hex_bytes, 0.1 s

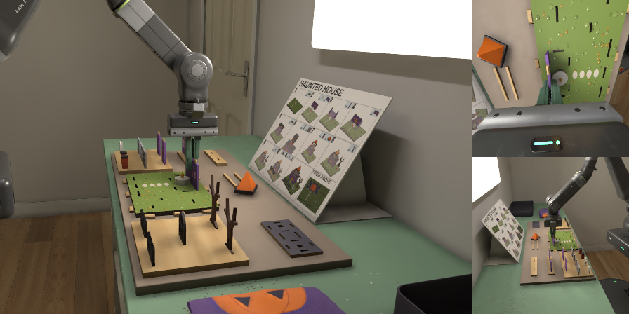R -93 293 1006, 0 100 0, -95 0 -31, 3. Base. Camera 366, 1 26 97, 100 -4 0

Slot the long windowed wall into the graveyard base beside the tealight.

7FD7FF806800800800D9E800800800
